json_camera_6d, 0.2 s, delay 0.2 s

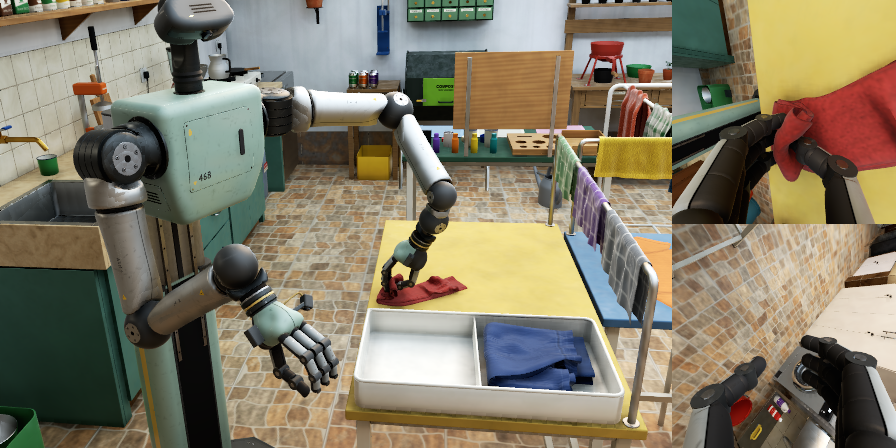R -40 264 1079, 56 82 -9, 58 -47 -67, 40, tips 0 -30 145, 23 28 147, 0 28 147, -23 28 147. L 155 168 1793, -43 77 48, 85 52 -8, 6, tips 0 12 145, 23 -4 146, 0 -12 149, -23 -4 146. Base. Camera 869, -4 -93 -37
{"right": {"position": [-0.040, 0.264, 1.079], "rotation": [0.590, -0.321, 0.741, 0.579, -0.471, -0.666], "gripper": 0.040, "thumb": [0.000, -0.030, 0.145], "index": [0.023, 0.028, 0.147], "middle": [0.000, 0.028, 0.147], "ring": [-0.023, 0.028, 0.147]}, "left": {"position": [0.155, 0.168, 1.793], "rotation": [0.310, -0.373, 0.874, 0.848, 0.525, -0.076], "gripper": 0.006, "thumb": [0.000, 0.012, 0.145], "index": [0.023, -0.004, 0.146], "middle": [0.000, -0.012, 0.149], "ring": [-0.023, -0.004, 0.146]}, "base": [0.000, 0.000, 0.000]}

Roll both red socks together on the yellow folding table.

{"right": {"position": [-0.040, 0.264, 1.079], "rotation": [0.590, -0.322, 0.740, 0.578, -0.471, -0.666], "gripper": 0.040, "thumb": [0.000, -0.030, 0.145], "index": [0.023, 0.028, 0.147], "middle": [0.000, 0.028, 0.147], "ring": [-0.023, 0.027, 0.146]}, "left": {"position": [0.155, 0.171, 1.794], "rotation": [0.310, -0.371, 0.875, 0.918, 0.355, -0.174], "gripper": 0.000, "thumb": [0.000, 0.002, 0.141], "index": [0.023, -0.001, 0.145], "middle": [0.000, -0.002, 0.145], "ring": [-0.023, 0.000, 0.145]}, "base": [0.000, 0.000, 0.000]}
